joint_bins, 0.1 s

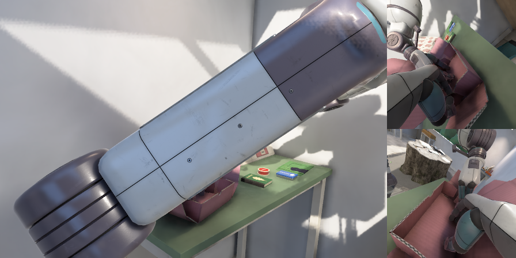R joints 69 34 -87 82 103 -54 -67, 620 -41 823, 1 0 -100, -20 98 0, 49, tips 21 23 153, 30 92 154, 6 94 154. L joints 45 46 -66 109 40 -41 -21, 599 81 839, 43 9 -90, -25 97 -3, 0, tips 24 -47 132, 28 -65 136, 9 -56 79. Torso joints 565. Base. Camera -67 669 1267, 69 -69 -21, -70 -71 3

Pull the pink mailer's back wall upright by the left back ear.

131 133 129 136 128 127 132 147 128 125 128 128 131 127 128 131 128 127 128 128 129 127 128 129 0 128 128 128 128 128 128 128 128 128 128 128 128 128
